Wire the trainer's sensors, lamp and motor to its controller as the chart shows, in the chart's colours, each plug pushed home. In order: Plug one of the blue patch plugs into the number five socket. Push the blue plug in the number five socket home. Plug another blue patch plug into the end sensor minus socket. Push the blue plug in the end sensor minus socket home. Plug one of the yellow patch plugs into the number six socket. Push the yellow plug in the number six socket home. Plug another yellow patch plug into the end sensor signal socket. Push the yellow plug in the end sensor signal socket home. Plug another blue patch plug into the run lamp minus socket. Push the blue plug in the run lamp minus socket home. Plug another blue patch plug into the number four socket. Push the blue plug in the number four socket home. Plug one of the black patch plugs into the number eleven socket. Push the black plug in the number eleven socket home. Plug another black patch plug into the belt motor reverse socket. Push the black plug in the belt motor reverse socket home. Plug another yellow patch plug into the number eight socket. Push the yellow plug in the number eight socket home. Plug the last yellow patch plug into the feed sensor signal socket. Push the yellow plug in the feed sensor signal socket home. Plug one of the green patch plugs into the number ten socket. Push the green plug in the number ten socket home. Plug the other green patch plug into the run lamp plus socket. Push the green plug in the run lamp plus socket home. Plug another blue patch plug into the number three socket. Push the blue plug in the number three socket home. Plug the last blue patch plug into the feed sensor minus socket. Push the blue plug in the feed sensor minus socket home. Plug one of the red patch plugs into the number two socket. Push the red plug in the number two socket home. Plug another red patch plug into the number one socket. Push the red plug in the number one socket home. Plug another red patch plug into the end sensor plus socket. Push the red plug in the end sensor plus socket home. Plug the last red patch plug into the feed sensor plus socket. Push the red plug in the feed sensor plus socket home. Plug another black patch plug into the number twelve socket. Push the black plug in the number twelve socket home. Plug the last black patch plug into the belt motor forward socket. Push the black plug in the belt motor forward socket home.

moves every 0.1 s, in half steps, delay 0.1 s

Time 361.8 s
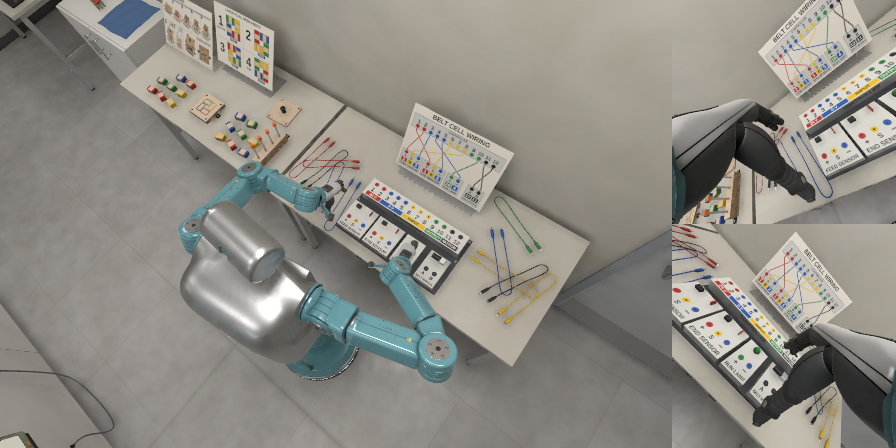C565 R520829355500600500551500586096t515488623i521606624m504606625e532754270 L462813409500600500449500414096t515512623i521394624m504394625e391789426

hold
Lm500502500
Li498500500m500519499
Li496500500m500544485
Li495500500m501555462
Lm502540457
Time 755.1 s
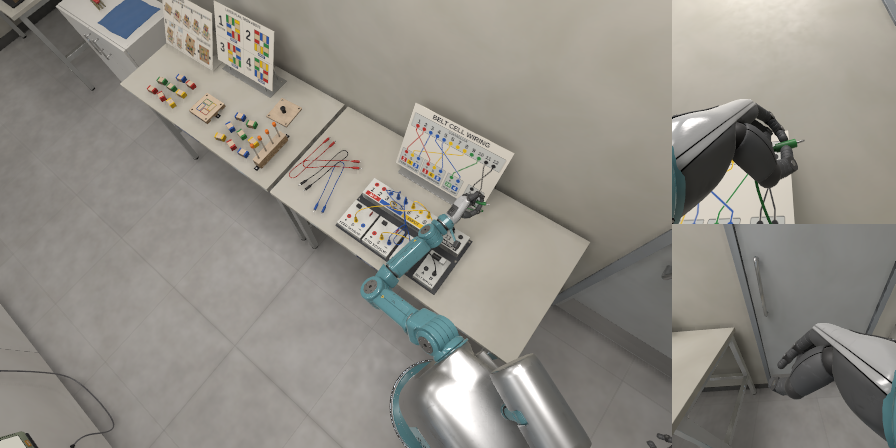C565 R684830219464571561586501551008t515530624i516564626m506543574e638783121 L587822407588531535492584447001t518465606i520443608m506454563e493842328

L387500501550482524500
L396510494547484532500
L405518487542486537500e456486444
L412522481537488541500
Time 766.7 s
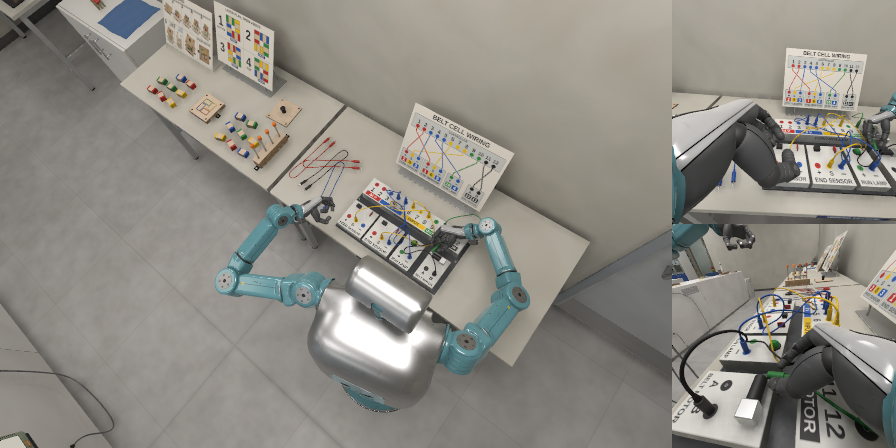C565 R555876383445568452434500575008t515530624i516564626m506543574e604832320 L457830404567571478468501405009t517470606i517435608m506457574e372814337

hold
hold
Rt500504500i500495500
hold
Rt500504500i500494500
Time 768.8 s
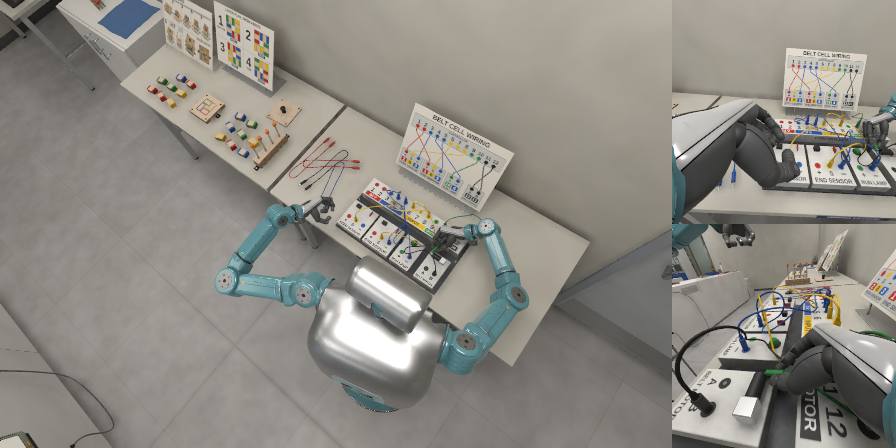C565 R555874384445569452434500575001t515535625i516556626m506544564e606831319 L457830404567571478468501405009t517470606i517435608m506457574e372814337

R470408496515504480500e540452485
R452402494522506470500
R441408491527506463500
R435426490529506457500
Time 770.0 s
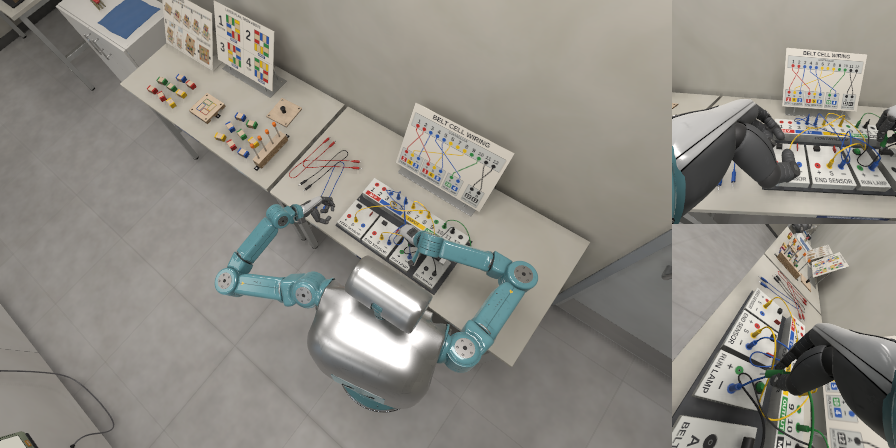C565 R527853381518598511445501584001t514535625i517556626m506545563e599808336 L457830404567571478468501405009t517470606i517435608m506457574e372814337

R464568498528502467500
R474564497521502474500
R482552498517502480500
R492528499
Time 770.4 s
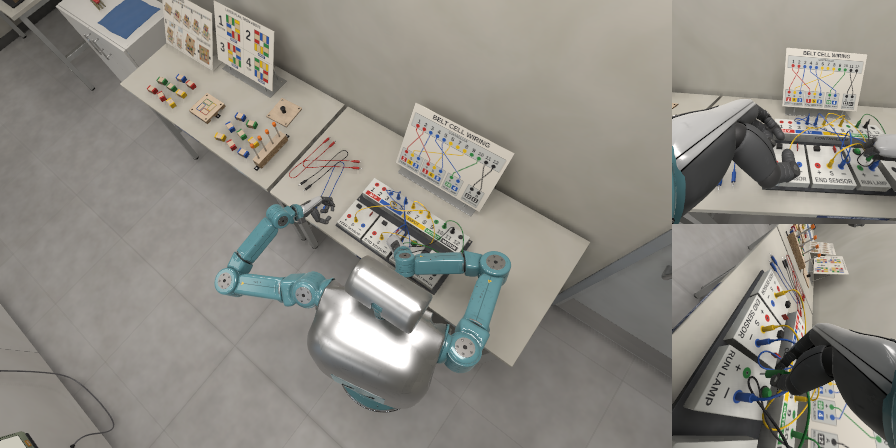C565 R521864381537589526446498584001t514535625i517556626m506545563e589814341 L457830404567571478468501405009t517470606i517435608m506457574e372814337

R498510500502500496500
Rt503516495
hold
hold
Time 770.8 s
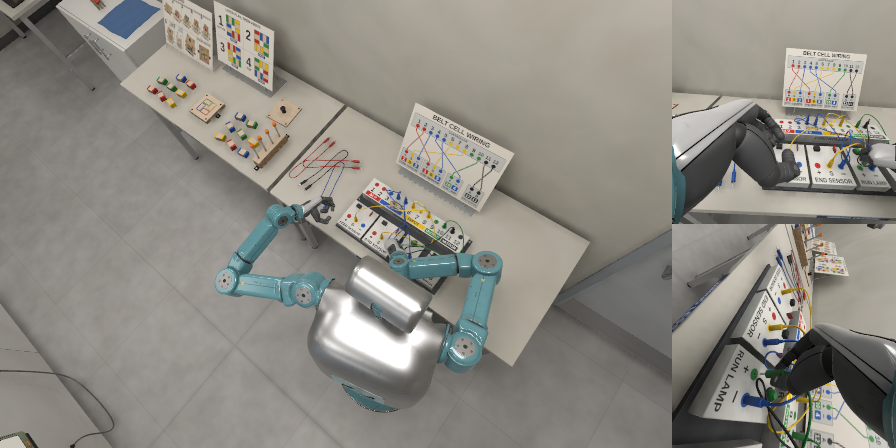C565 R520868381542586530446497584001t514535625i517556626m506545563e586816342 L457830404567571478468501405009t517470606i517435608m506457574e372814337

R502502498508510503500
R506504499513520508500
R504508498509516505500
R502508500e494502501
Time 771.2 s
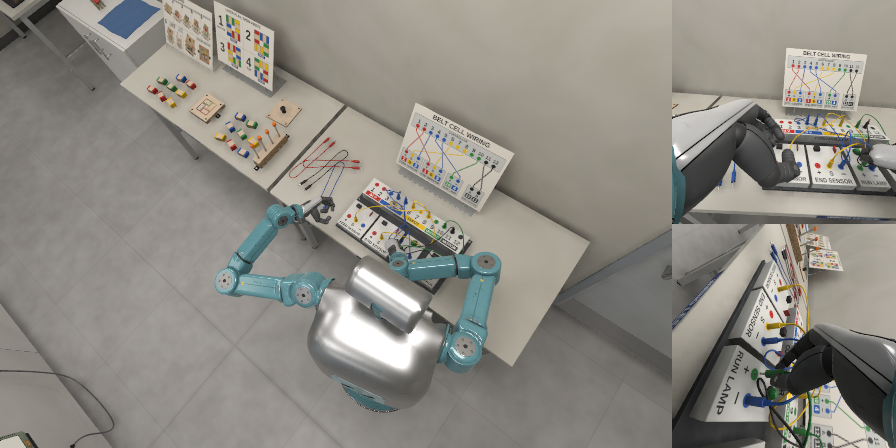C565 R521868381542586531452492588001t515535625i517556626m506545563e585818342 L457830404567571478468501405009t517470606i517435608m506457574e372814337

R500508500500502500500
R500510500
R500512498
R500510498
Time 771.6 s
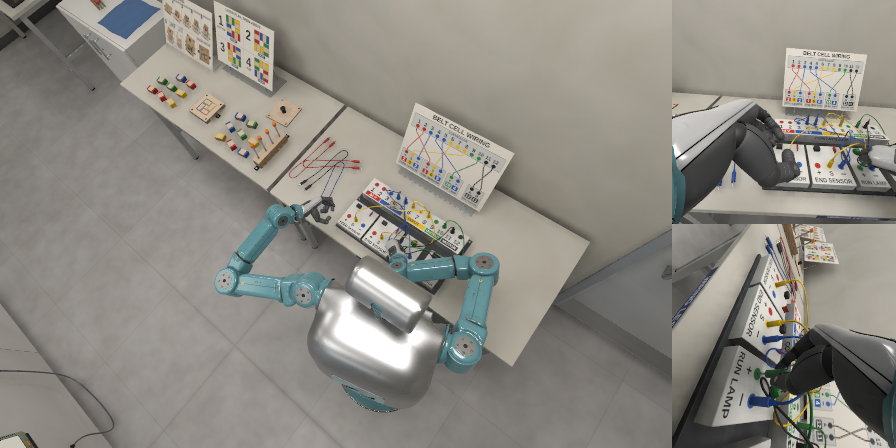C565 R521870381542585531455490589001t515535625i517556626m506545563e584819342 L457830404567571478468501405009t517470606i517435608m506457574e372814337

R500506500
hold
hold
R500504500
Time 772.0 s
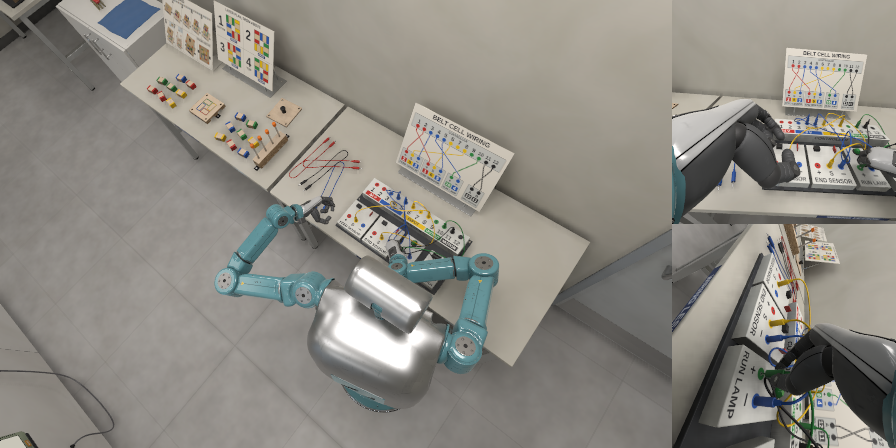C565 R521872381542585531455490589001t514535625i517556626m506545563e584820342 L457830404567571478468501405009t517470606i517435608m506457574e372814337

R500506500
R502508498
R502510498
R502510498
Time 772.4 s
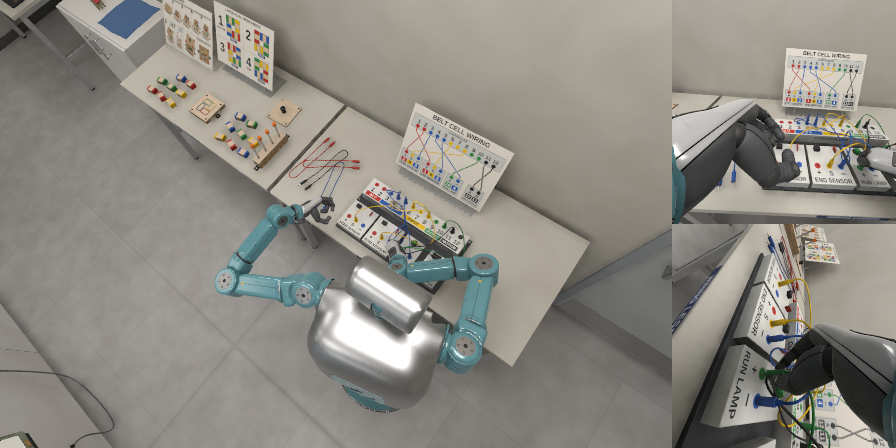C565 R521872381542585531455490589001t514535624i517556626m506545563e584821341 L457830404567571478468501405009t517470606i517435608m506457574e372814337

R502510500
hold
hold
hold
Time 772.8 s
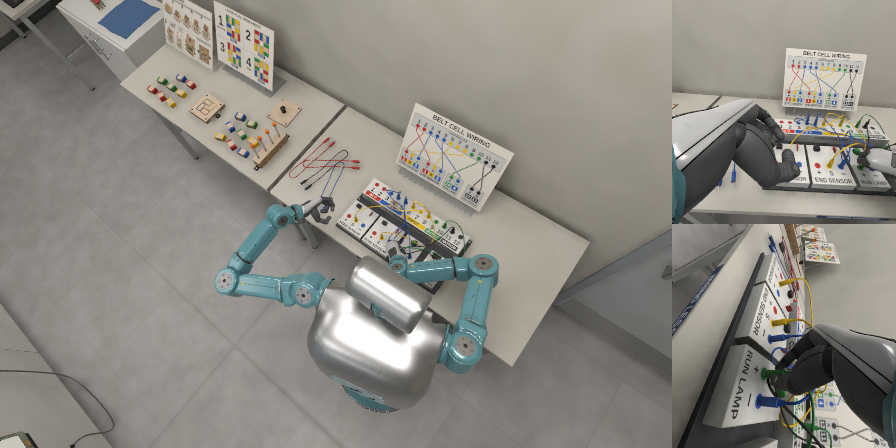C565 R521873381542585531455490589001t514535625i517556626m506545563e584821341 L457830404567571478468501405009t517470606i517435608m506457574e372814337

Rt502508498i501492497
Rt501500500i500499500
Rt500499500i500501500
Rt500498500i500501500
Rt500498500i500502500
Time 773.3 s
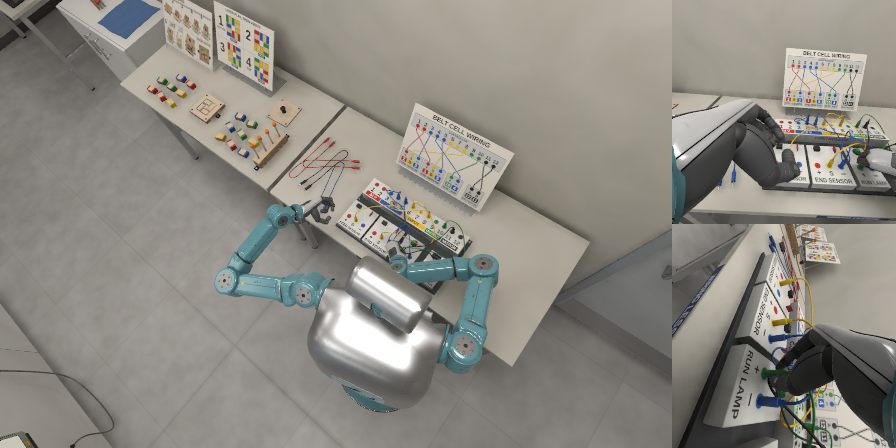C565 R521873381542585531455490589004t514533625i516558626m506545563e584821341 L457830404567571478468501405009t517470606i517435608m506457574e372814337

Rt500497500i500502500
Rt501495500i499507499m500498503
Rt501498500i499505499m500499503
Rm500499507
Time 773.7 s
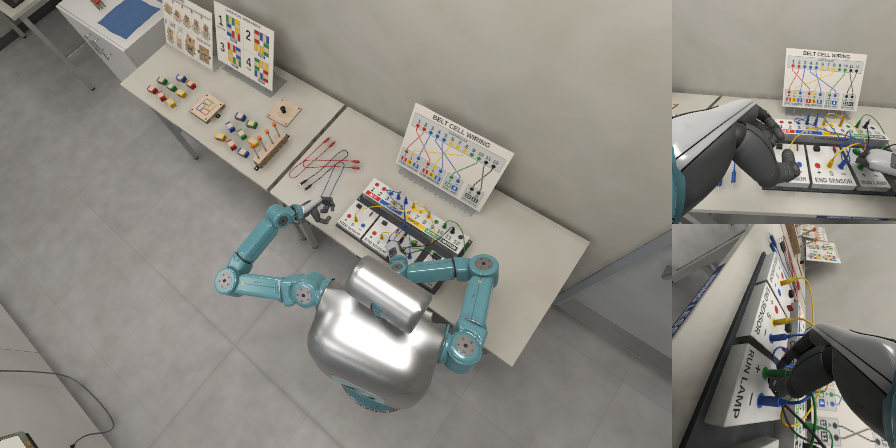C565 R521874381542585531455490589009t514529625i516562626m506544564e584821341 L457830404567571478468501405009t517470606i517435608m506457574e372814337

Rm500501505
R498498500m500500503
R498490500i500499500m500500502
R496480500m500500502
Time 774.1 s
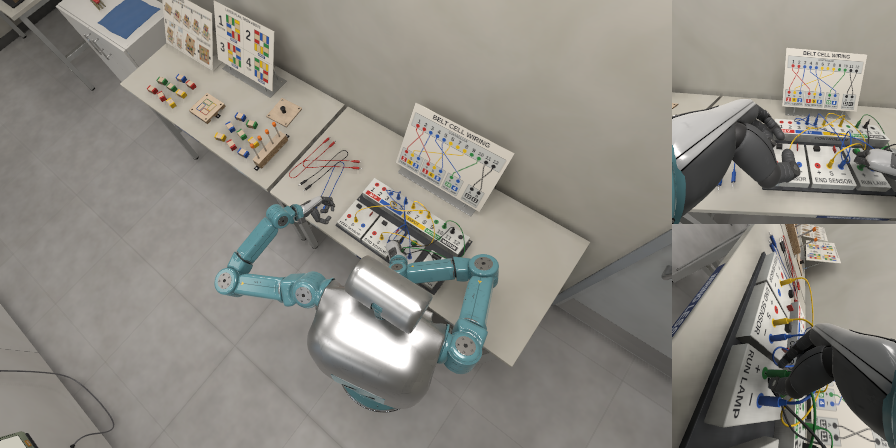C565 R521873381542585530455490589010t514530625i516565625m506544570e584821341 L457830404567571478468501405009t517470606i517435608m506457574e372814337

R494468497m500500502
R495450493502494500500m500500502
R501428492504484498500m500500502e522452505
R509426491506472497500m500500502e539442497
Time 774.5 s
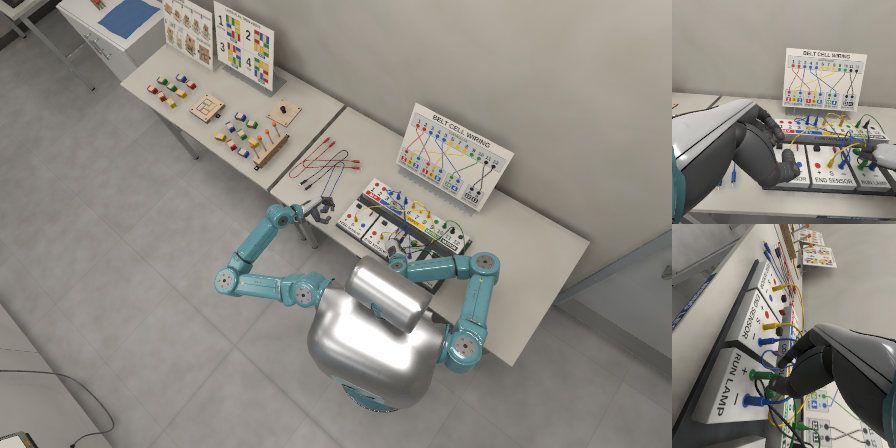C565 R520862380541585534451489586009t514530625i516564625m506544572e586815342 L457830404567571478468501405009t517470606i517435608m506457574e372814337

R515444492509462495500m500500502e554448482
R513468495507468495500
R506486499504484497500
hold
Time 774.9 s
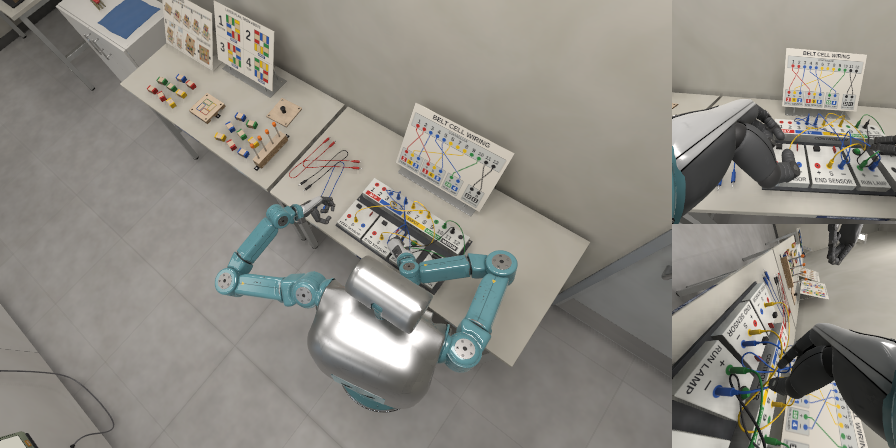C565 R522854379535582546434487574009t514530625i516564625m506544574e594808340 L457830404567571478468501405009t517470606i517435608m506457574e372814337

hold
hold
hold
Rt500496500i499506501
Rt500483502i498520502
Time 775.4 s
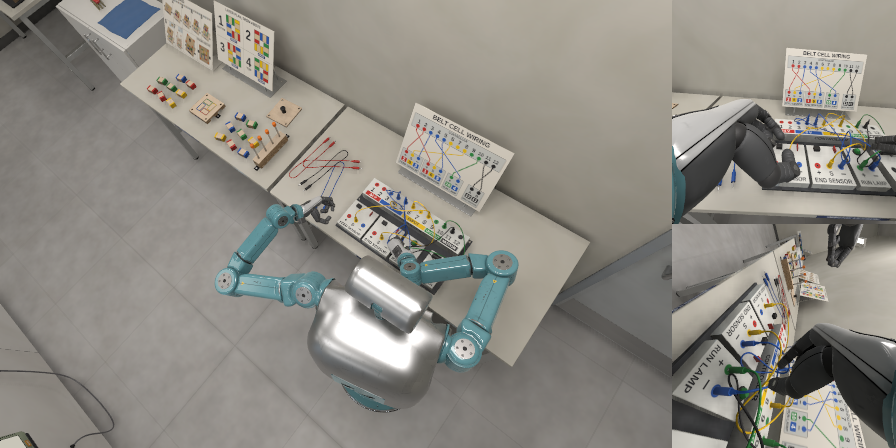C565 R522854379535582546434487574009t514530625i516564625m506544574e594808339 L457830404567571478468501405009t517470606i517435608m506457574e372814337

Rt500469501i499530501
Rt501465498i501531498
Rt501474496i501522496
hold
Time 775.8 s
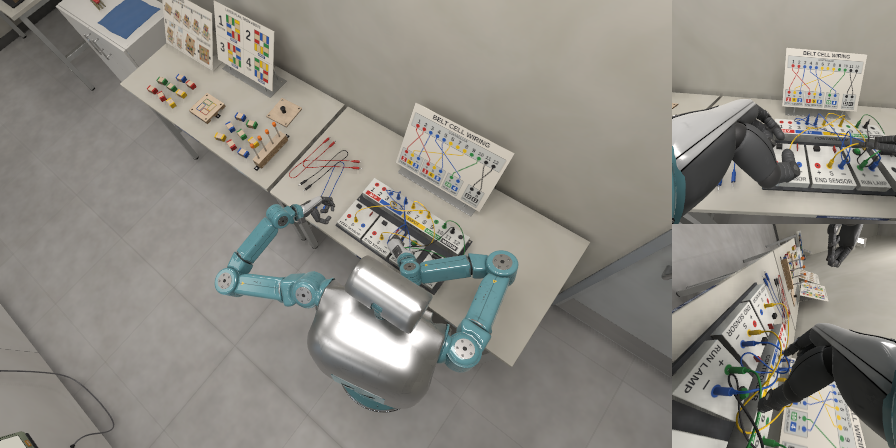C565 R522854379535582546434487574064t515493624i515601625m506544574e594808339 L457830404567571478468501405009t517470606i517435608m506457574e372814337

hold
hold
R504502498502482498500t500504501i500499500
R504502498507464495500t500511501i500493501
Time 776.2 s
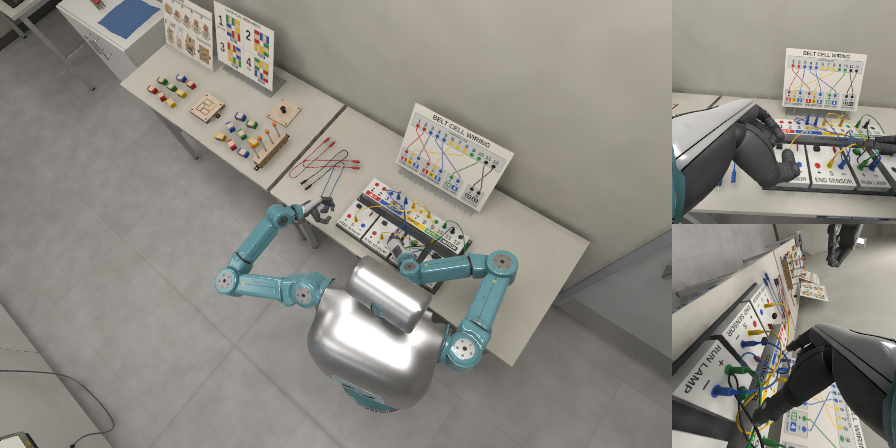C565 R522854379533581548430487571070t515489623i515605624m506544574e596807338 L457830404567571478468501405009t517470606i517435608m506457574e372814337

R506502497511454495500t500515501i500489501
R504502497511454495500t500513497i500486497
R504500497511454493500t500511491i500487491e545472463
R504500498511454493500t500513483i500487484
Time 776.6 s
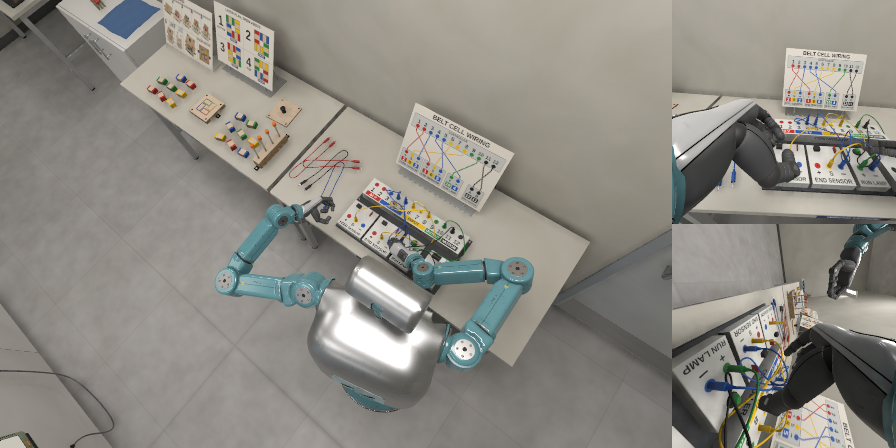C565 R523854379518576563411486543044t516507621i515587621m506544574e606803331 L457830404567571478468501405009t517470606i517435608m506457574e372814337

R506500499511454493500i501489486
R506502499509454495500t501511491i502489492
R504502498509452495500t501511497i502490498
R504502498509452493500t501510499i501489500
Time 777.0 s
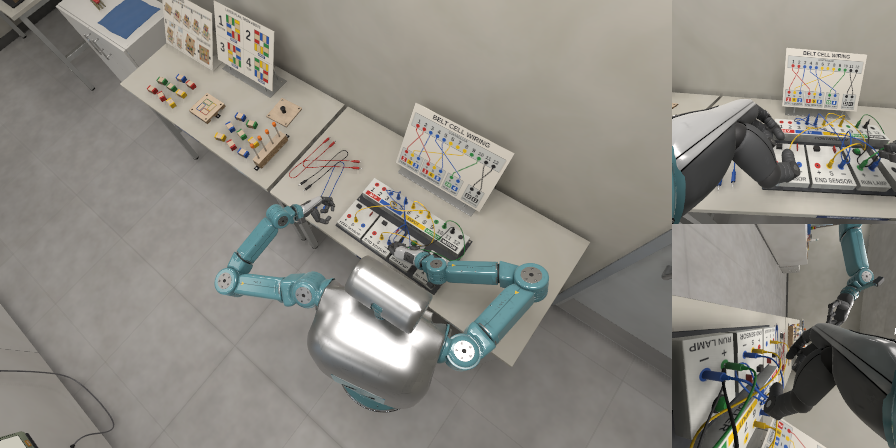C565 R523854379498570571401488509022t517521607i517572608m506544574e613797324 L457830404567571478468501405009t517470606i517435608m506457574e372814337

R504502498511454493500t501509499i500495500
R504500500511454495500i501495500
R504500500509454495500t501504500
R504502500509454493500t499495499i501495498m500500499
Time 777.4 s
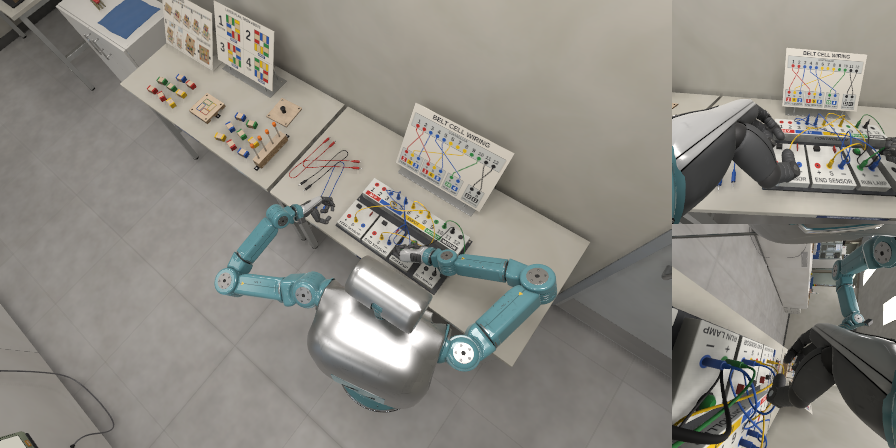C565 R523854379477565573403493475009t518530606i518565608m506544574e614790323 L457830404567571478468501405009t517470606i517435608m506457574e372814337

R504502500509454493500t500496500i500499500m499500500
R504502502509456493500t500501500m499500500
R502506502504472497500t500505499i500496499m500500499
R498514504t500501500i499500500m501500500
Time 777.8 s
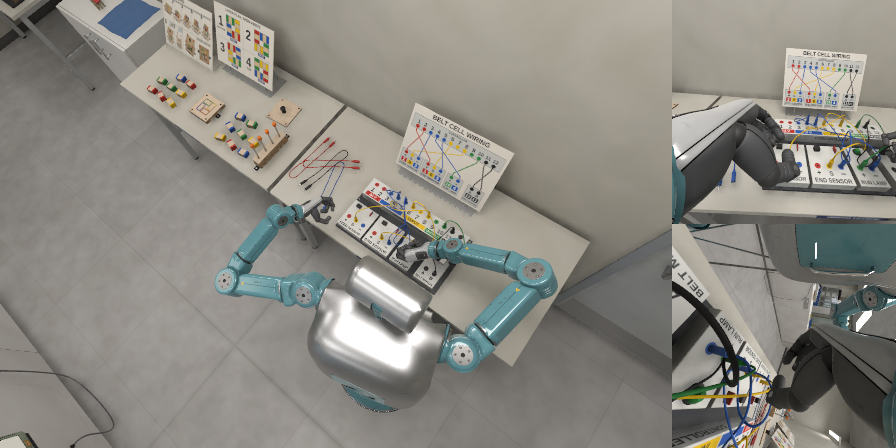C565 R523855379460562568414500449010t517528606i518563608m506544574e611785325 L457830404567571478468501405009t517470606i517435608m506457574e372814337

R495522505500498500500t500501500i500499500
R495530507t500501501i500502501m500500501
R493538509
R493542511
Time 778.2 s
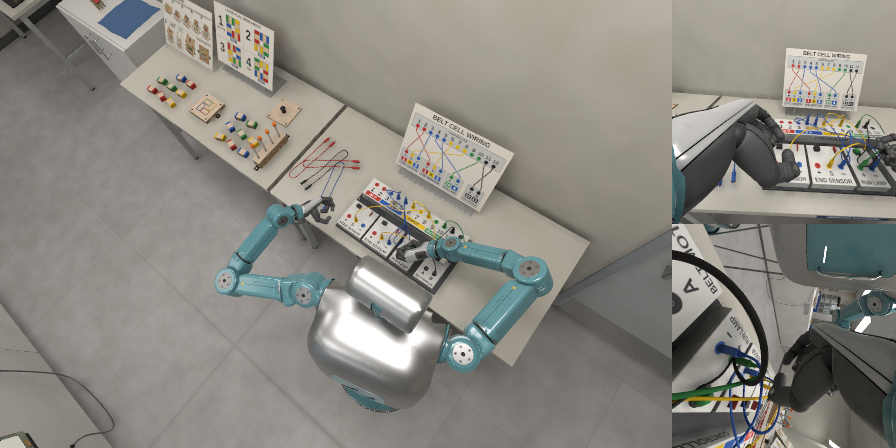C565 R522860381458562567415500447008t517530606i518563608m506543574e610788327 L457830404567571478468501405009t517470606i517435608m506457574e372814337

R493542511
R495538509
R495532507
R495526505
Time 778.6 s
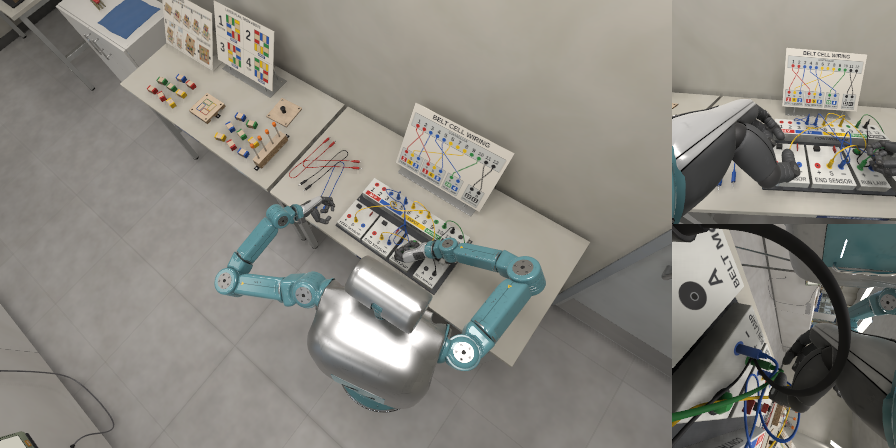C565 R521869383459562567415500448007t517531606i518563608m506543574e607796330 L457830404567571478468501405009t517470606i517435608m506457574e372814337

R496516503t501499500
hold
hold
hold
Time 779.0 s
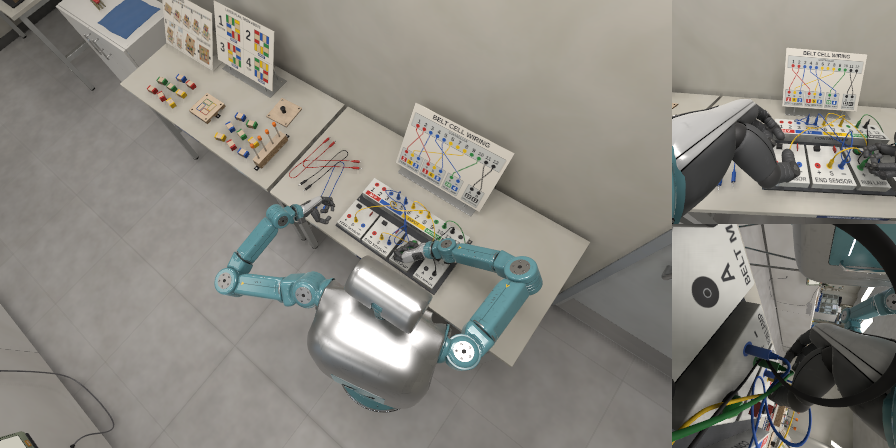C565 R520871384459562567415500447008t517530606i518563608m506543574e607798331 L457830404567571478468501405009t517470606i517435608m506457574e372814337

R500500498500502500500t501501501i500499500
Rt500505500i500495500
R500498500
Ri501495500
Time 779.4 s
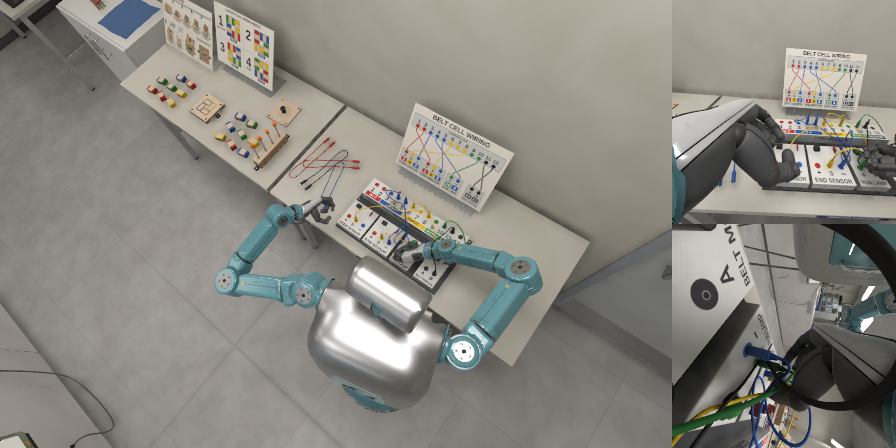C565 R520871383459562567414500448004t518533607i518561608m506543574e607798331 L457830404567571478468501405009t517470606i517435608m506457574e372814337

Rt500502500i501495500
Rt500502500i500495500
Rt500502500i500495500
Rt501503500i501495499
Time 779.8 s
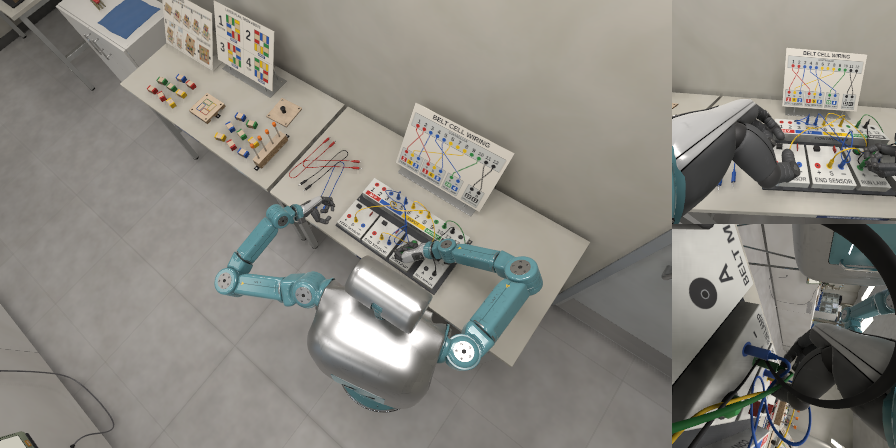C565 R520870384459562567414500448000t517535607i519555608m506543574e607798331 L457830404567571478468501405009t517470606i517435608m506457574e372814337

R500504500t501500499i501497498
R500506500t501505497i501494496m500500498
R502510500t501509495i501491495m500500497
R504512500t501512494i502489494m500500497
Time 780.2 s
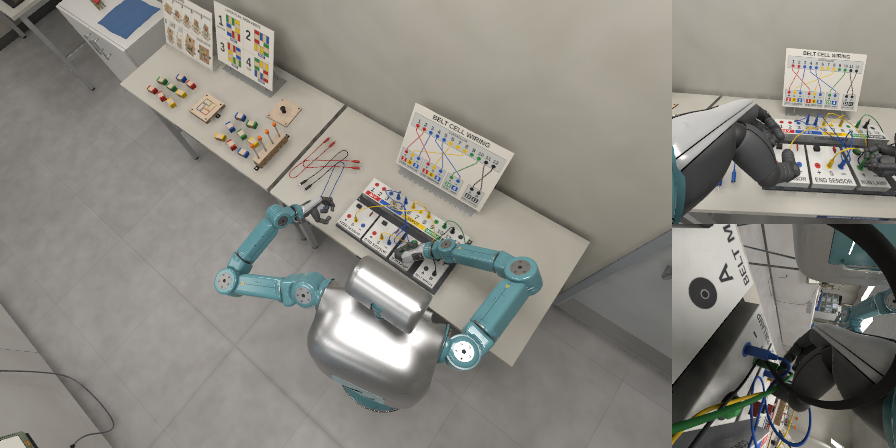C565 R520871383459562567415500448000t517536606i519553608m506543572e607799331 L457830404567571478468501405009t517470606i517435608m506457574e372814337

Rm500500497
R504510500m500500497
Rm500500497
Rm500500497
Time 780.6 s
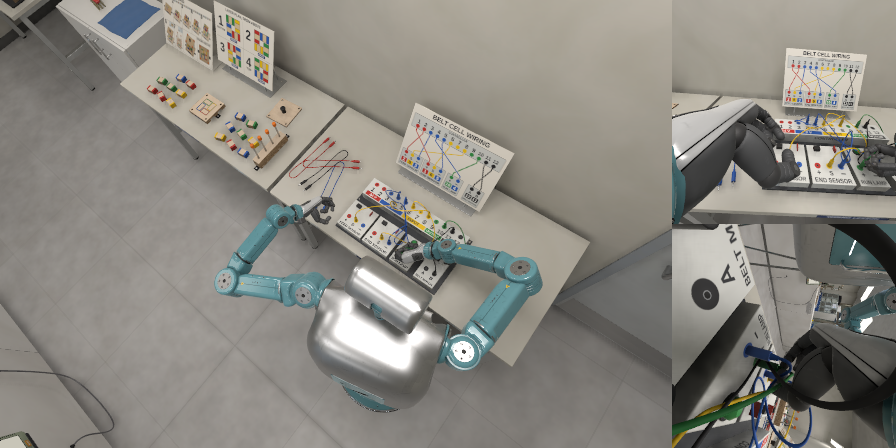C565 R520871383459562567415499448000t517536606i519553608m506544569e607799331 L457830404567571478468501405009t517470606i517435608m506457574e372814337

hold
R502512500m500500497
R502514502
R504518502m500500497
R504520500
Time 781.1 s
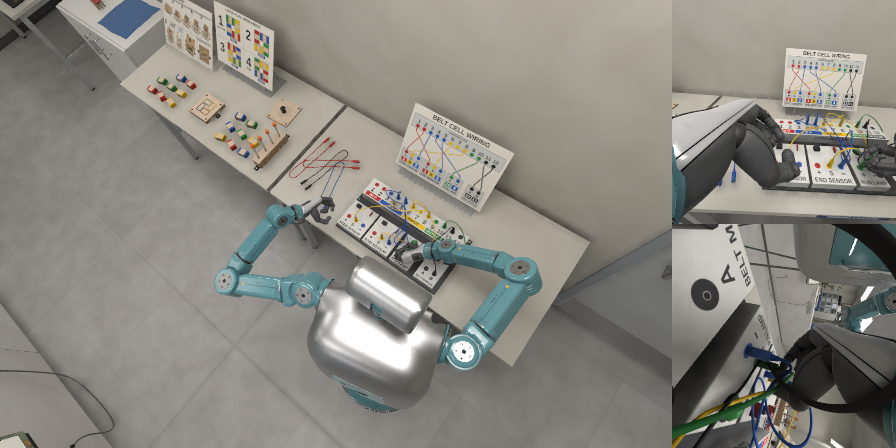C565 R520871383459561567415499448000t517536606i519553608m507544565e607799331 L457830404567571478468501405009t517470606i517435608m506457574e372814337

R504518500
Rm500501499
hold
hold
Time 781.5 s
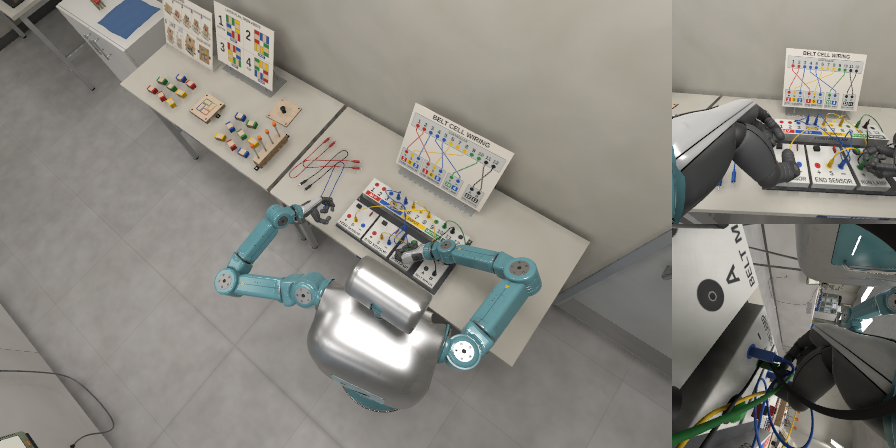C565 R520872383459562567415499448000t517537606i519553608m507544563e607800331 L457830404567571478468501405009t517470606i517435608m506457574e372814337

hold
R502506500t502510495i502490494
R502500500t501504497i501497497m500499503
R502496498t500496499i499507499m500499508
R502490496t500492502i498511500m500500508
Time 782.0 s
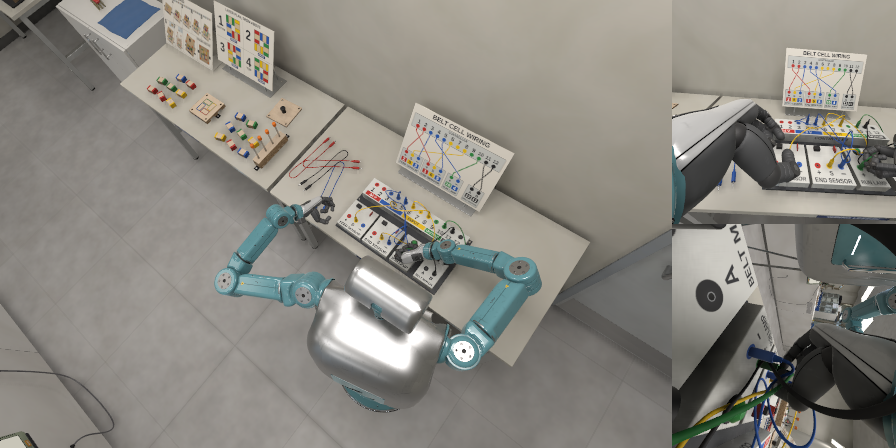C565 R520872383459562567414500448000t517537606i519554608m507544565e607799331 L457830404567571478468501405009t517470606i517435608m506457574e372814337

R503478492t500491503i498512501m500500504
R505470491t500493501i499506500m500500502
R507460489i500502500m500500502
R507456489t500498499m500500503
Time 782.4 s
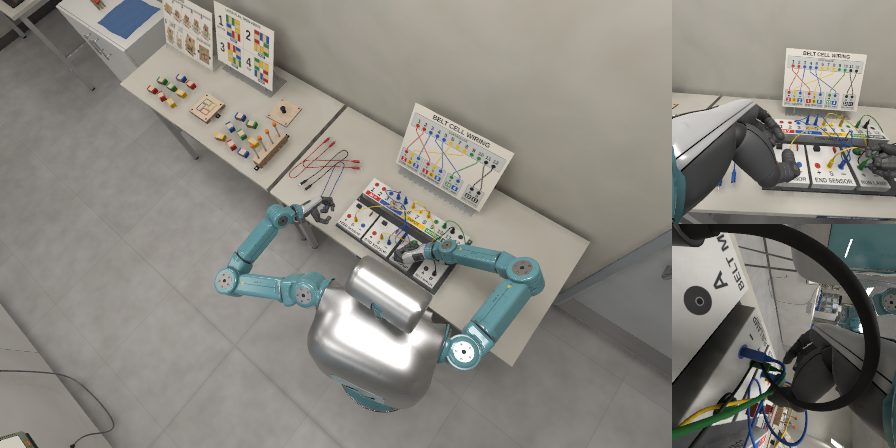C565 R521868382459562567414500448011t517528608i517565608m507544571e608796330 L457830404567571478468501405009t517470606i517435608m506457574e372814337

R505472491t500500499
Rt500502500
R500500500t500502500
hold
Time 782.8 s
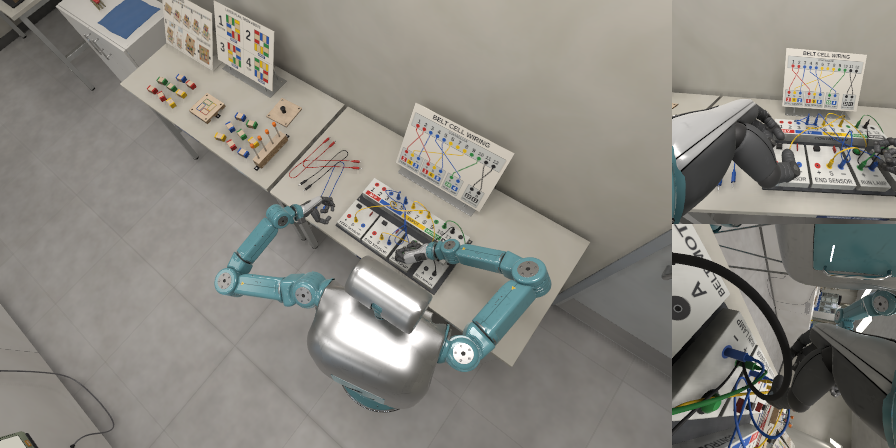C565 R522862380459562567414500448012t517527607i518566608m507544574e610791328 L457830404567571478468501405009t517470606i517435608m506457574e372814337

hold
Lt501501501i500498502
Lt501507509i498490511
Lt501518517i497475517
Lt500531516i498468513
Lt498532508i500475505
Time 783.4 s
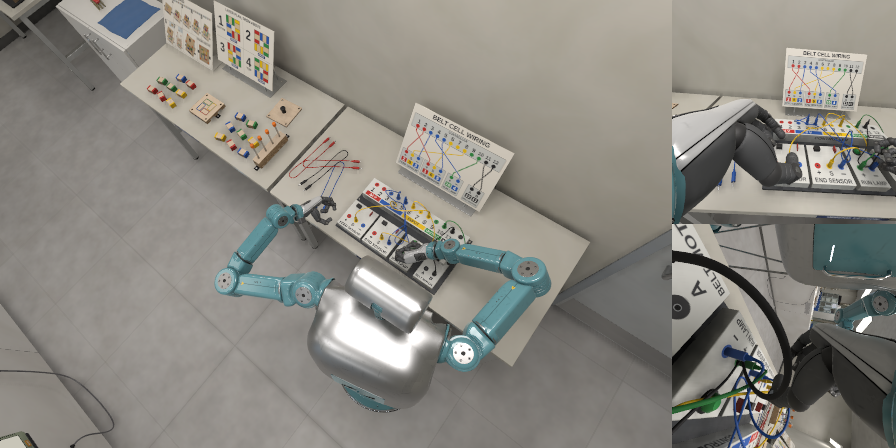C565 R522862380459562567414500448011t517528607i518566608m507544574e610791328 L457830404567571478468501405032t519483620i515416623m506457574e372814337

Lt498522500i501487499
Lt498512498i501494498
Lt498505499
hold
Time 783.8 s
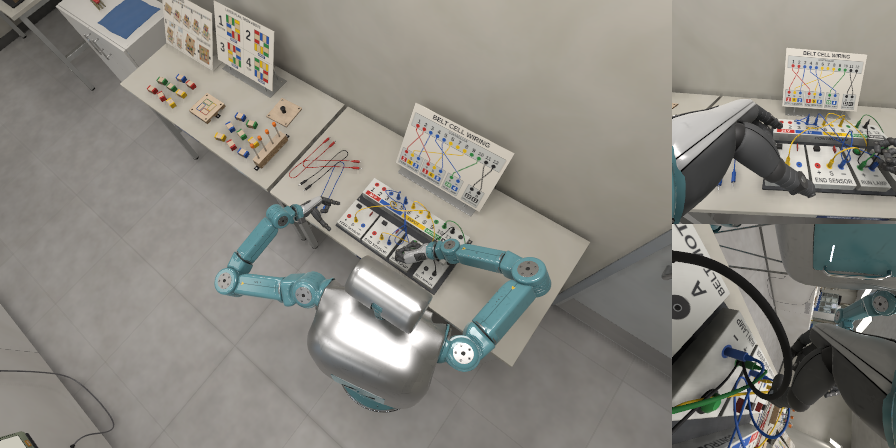C565 R522862380459562567414500448011t517528607i518566608m507544574e610791328 L457830404567571478468501405067t516510624i515399625m506457574e372814337

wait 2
R502498498i500499500
R510482483t500501499i500498499
R520464468500502504500t500504498i500495498m500500499
R526442467496510516500t500501500i500499500m500500501
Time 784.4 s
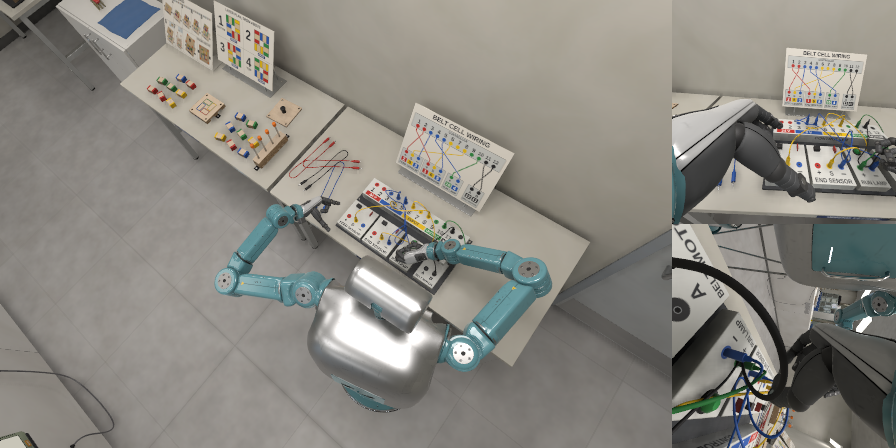C565 R523860378459562567414500448010t517529606i518564607m507544574e612788324 L457830404567571478468501405069t515512623i515399625m506457574e372814337

R527428475492518529500
R524424485491524541500
R521426492490528549500
R521434496488530551500
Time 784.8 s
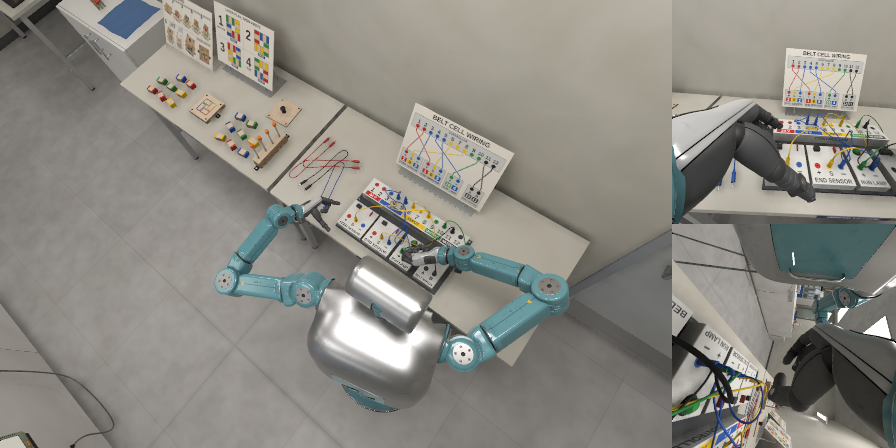C565 R528845373456556570411477462008t517530606i518564608m507544574e623794308 L457830404567571478468501405069t515512623i515399625m506457574e372814337

R520442500488530553500
R520448504488530553500
R524454505486530553500
R528460505486528553500
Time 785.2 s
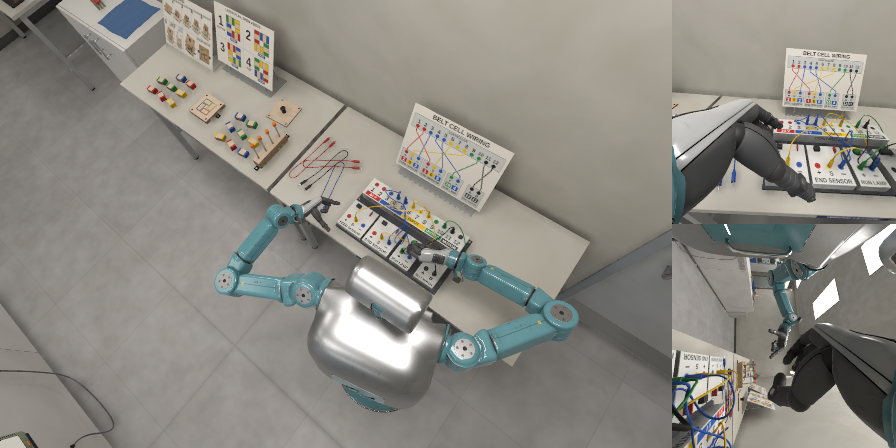C565 R532833374453547574418446482009t517530606i518564608m507544575e626807297 L457830404567571478468501405069t515512623i515399625m506457574e372814337

R531464508484528552500
R537468508482528552500
R543474509478526550500
R549482508476526551500
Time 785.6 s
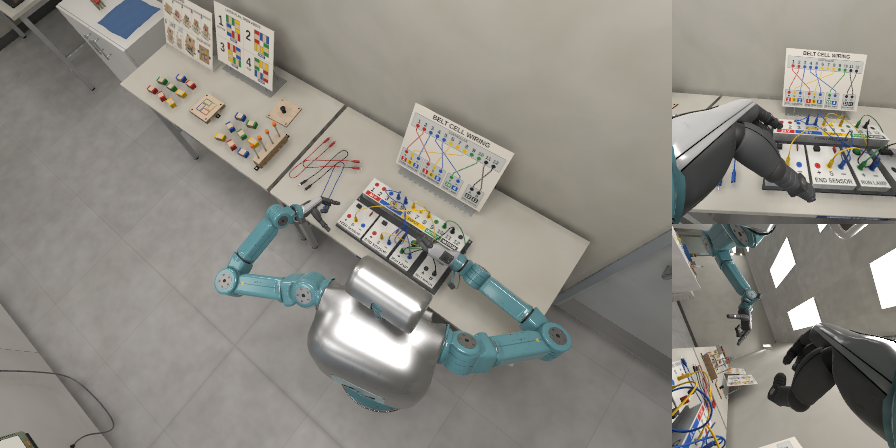C565 R539824375452540578445417509009t517530606i518564608m507544575e622829281 L457830404567571478468501405069t515512623i515399625m506457574e372814337

R554486504476524551500
R562494501474524549500
R567498496472524549500
R574506491468522549500
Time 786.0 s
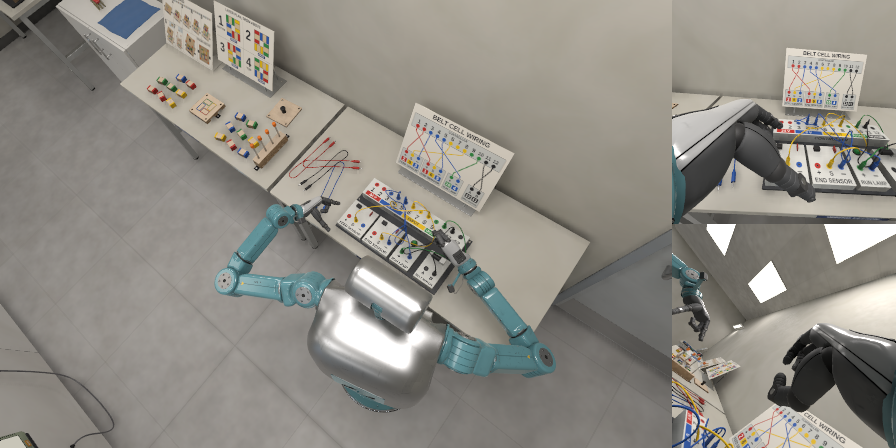C565 R551821376451538579480407532009t517530606i518564608m507544575e612844268 L457830404567571478468501405069t515512623i515399625m506457574e372814337

R578510485466520548500
R581516477464520546500
R584520468463520544500
R586524458461520544500
